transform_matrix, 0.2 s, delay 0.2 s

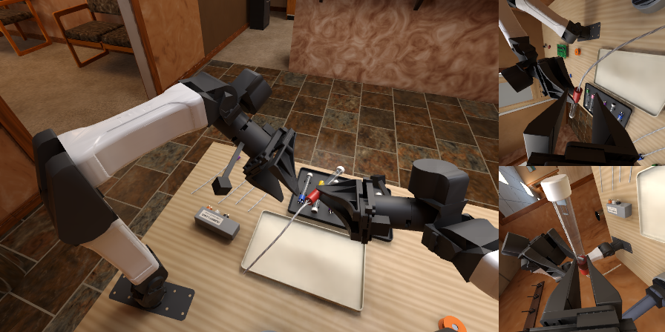R 274 -44 1043, 3 98 -21, -23 -20 -95, 17. L 227 27 1072, -13 -80 -59, 18 56 -81, 45. Camera -81 20 1448, 68 18 -71, 25 -97 0
right matrix: 0.973 -0.229 0.029 0.274 -0.075 -0.196 0.978 -0.044 -0.218 -0.954 -0.207 1.043; gripper: 0.017
left matrix: -0.975 0.184 -0.128 0.227 0.210 0.561 -0.801 0.027 -0.075 -0.807 -0.585 1.072; gripper: 0.045

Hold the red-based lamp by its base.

right matrix: 0.947 -0.316 0.053 0.293 -0.123 -0.207 0.971 -0.052 -0.295 -0.926 -0.235 1.045; gripper: 0.012
left matrix: -0.972 0.178 -0.151 0.217 0.227 0.572 -0.788 0.049 -0.054 -0.801 -0.597 1.082
